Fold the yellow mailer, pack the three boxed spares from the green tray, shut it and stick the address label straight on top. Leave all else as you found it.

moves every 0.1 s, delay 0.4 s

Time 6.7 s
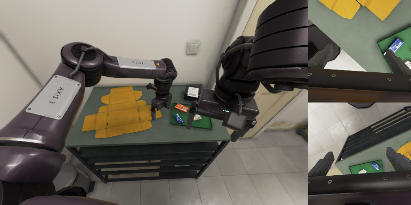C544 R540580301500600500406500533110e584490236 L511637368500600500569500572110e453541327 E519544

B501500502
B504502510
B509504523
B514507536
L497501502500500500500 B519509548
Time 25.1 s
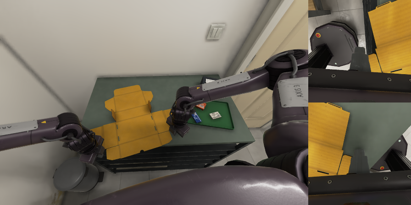C552 R530667322501600500566500425000e590555318 L434667293500600500515500599000e382555261 E484552

R492499496 L509500502
R493497497 L506498501
R497494499 L502494500
R496487498 L504487500
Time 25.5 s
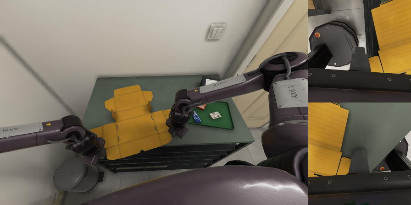C552 R528669322501600500566500425000e588556318 L436670293500600500514500599000e383557263 E484552

R494481497 L506480500
R490478496 L510476502
R485477495499499502500 L515477504501500498500
R477482493498499506500e495491502 L523482506502500494500
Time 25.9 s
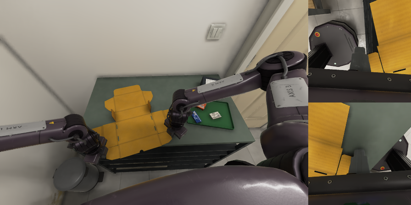C552 R527667321501600500566499425000e587556319 L437667293499600500514500599000e384556263 E484552

R470489491497500510500e498498501 L530489508503500490500
R465499489496500512500 L536499510504501488500
R467505489497500511500 L534505510503501489500
R469511490498500507500 L531511509502500493500e512511514
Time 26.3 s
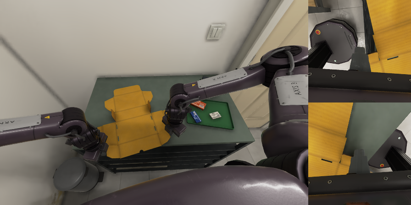C552 R522658320499600499567500425000e586552320 L442658295502600501513499599000e384553265 E484552

R473517490 L528517507501500498500e519510523
R480521493501500497500 L520521505499500503500e525514526
R488521495503500494500 L512521503498500506500e525513524
R494513497502500495500 L506513501499500506500
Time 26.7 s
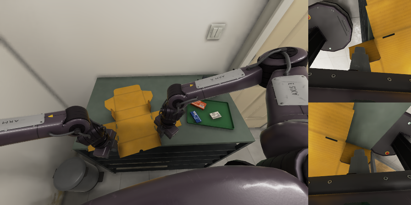C552 R509659316485599495566506425000e585554320 L455659299516599505514493599000e385555265 E484552

R499503499 L502503499
R503491500499500503500 L498491498501500497500
R507480501498500507500 L493480497502500492500
R513472503 L485469495
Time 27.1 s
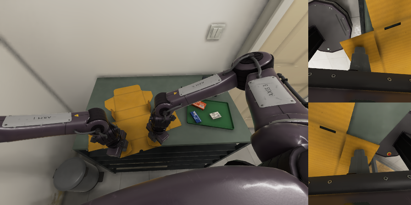C552 R501667313491600497566504425000e571560324 L463667301510599503514496599000e396561277 E484552

R516470503500500500500e519480494 L481464493500499500500
R514469503501502497500 L485466499499497499500
R510471501501504497540 L492473506499494494540
R497481496500507497540 L500484513499491490540
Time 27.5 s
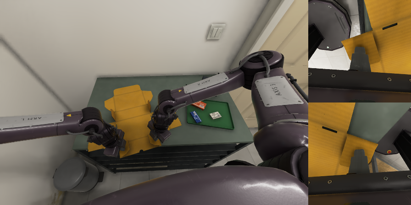C552 R504660314485599495566507425000e580556322 L459660300516599505513493599000e389557269 E484552

R484492491500511496540 L506493518500490487540
R478499489500513495540 L508498520500489487540
R476501489501513495540 L509499520499489487540
R477502488501513496539 L510499520499489486540e498508497
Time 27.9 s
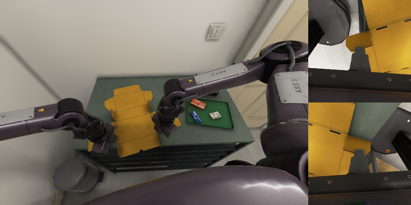C552 R507649315488599497561505421000e582550321 L456648303523597505504493600000e382552262 E484552

R478503488501513497500e463504507 L511500521500489486540
R480508488504512498500e463505505 L512504526500489487539
R482514490507511499500 L513511530500490488500
R488520492509508501500 L513521531500493492500
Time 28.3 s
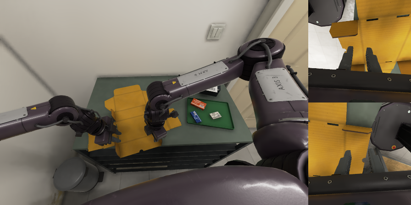C552 R498649310495600499545502411049e567551326 L460647312541591509487496599041e381555258 E484552

R493523496512504503500 L512528532500496496500
R499524497513502503500 L511530528501498498500
R502521498511501503500 L510526523
R501512498507500503500 L506515512
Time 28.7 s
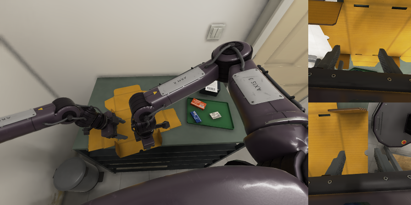C552 R490654307497600507531508405060e555554327 L464651323553583515473499596080e382560260 E484552

hold
hold
hold
hold
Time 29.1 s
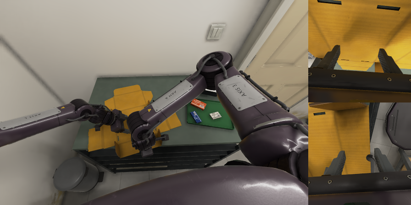C552 R489664305493597525527526407060e547562326 L468664335555582517471500596080e391570269 E484552

hold
R502500500 L501500501
R502500500
hold
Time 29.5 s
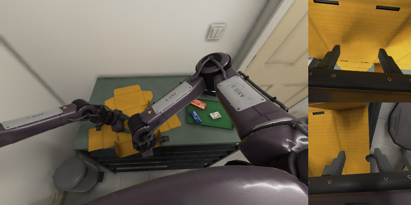C552 R489664305493597525528526407060e547562326 L468664335555582517471500596080e391570270 E484552

hold
R499506500 L499504500
R497513501 L498510501
R498514502 L499514500
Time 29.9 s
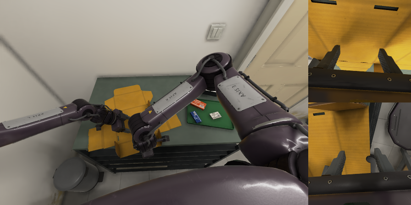C552 R489664306493597525528526407060e547562326 L468664335555582517471500596080e391570270 E484552

R499510504 L500513500500501500500
R498505508 L500511499
R498502513e500496500
R498497511
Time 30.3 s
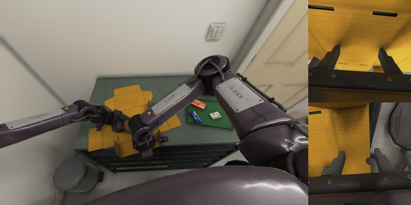C552 R488668306493597525528526407060e546564326 L468667336555582517471500596080e392571270 E484552

R499492507
R499486506499501500500
R498482507498501500500
R497480511496500499500
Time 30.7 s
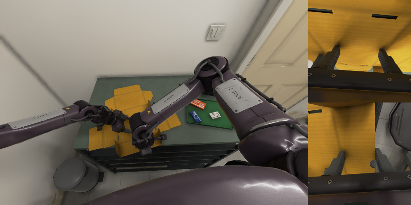C552 R487670311493597524528525407061e546564327 L467667338556581517471500596080e392572272 E484552

R495478515494500498500
R494479520492501498500
R493481524491501498500
R492487527490501498500
